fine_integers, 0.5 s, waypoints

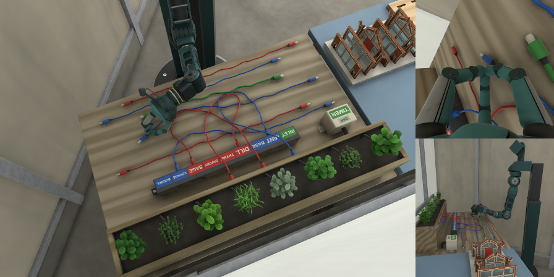R 524 -81 42, 48 -54 -70, -46 52 -72, 0, tips 0 -9 149, 7 4 148, -6 3 149. Base. Camera 938 197 1057, -36 -6 -93, -6 100 -4
52385,-8142,4202,-9480,24902,-10560,0,0,-867,14883,659,380,14806,-600,346,14855,0,0,0

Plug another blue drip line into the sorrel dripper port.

51835,-9314,3529,-10950,23866,-10035,1266,0,-1467,15183,1303,706,15293,-1250,776,15234,-6,0,0
